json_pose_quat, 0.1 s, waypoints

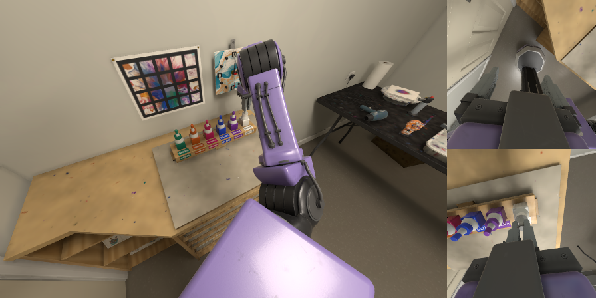R 423 -668 1041, 1 -2 -100, -40 -92 1, 12. L 357 204 1229, 0 0 -100, 0 -100 0, 94. Base. Head -52 48. Camera 95 -58 1480, 41 -52 -75, -79 -62 0
{"right": {"position": [0.423, -0.668, 1.041], "rotation": [0.007, 0.979, -0.206, 0.005], "gripper": 0.012}, "left": {"position": [0.357, 0.204, 1.229], "rotation": [0.001, 1.000, 0.000, 0.001], "gripper": 0.094}, "base": [0.000, 0.000, 0.000], "head": [-0.907, 0.846]}

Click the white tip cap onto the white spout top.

{"right": {"position": [0.423, -0.668, 1.026], "rotation": [0.000, 0.979, -0.206, -0.002], "gripper": 0.000}, "left": {"position": [0.360, 0.201, 1.229], "rotation": [0.000, 1.000, 0.000, 0.000]}, "head": [-0.903, 0.843]}
